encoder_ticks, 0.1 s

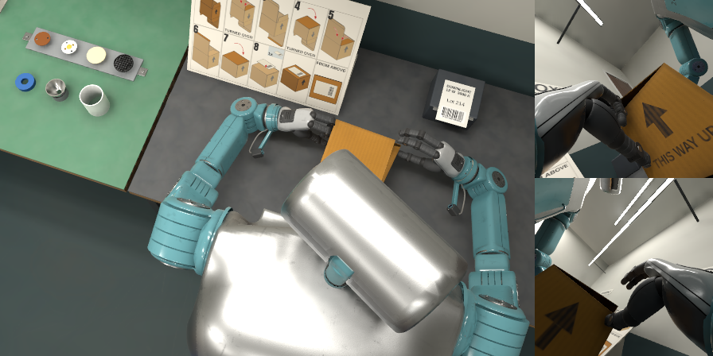R joints 24 19 -22 63 143 -83 -109, 437 -87 974, 9 97 -22, 1 22 98, 66, tips 15 6 124, 21 87 125, 4 87 125. L joints 23 16 -19 62 131 -80 -108, 436 65 933, 9 -93 -36, -4 36 -93, 35, tips 15 17 121, 19 -31 93, 7 -35 92. Torso joints 369. Base. Camera -89 54 2102, 30 10 -95, 32 -95 0
2322,2269,1802,2761,3670,1104,808,66,15,6,124,21,87,125,4,87,125,2313,2231,1826,2749,3535,1133,822,35,15,17,121,19,-31,93,7,-35,92,369,0,0,2048

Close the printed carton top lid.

2328,2242,1797,2734,3678,1087,795,51,24,15,124,21,88,125,4,87,125,2317,2226,1810,2757,3514,1149,829,32,15,17,121,19,-31,93,5,-28,90,369,0,0,2048
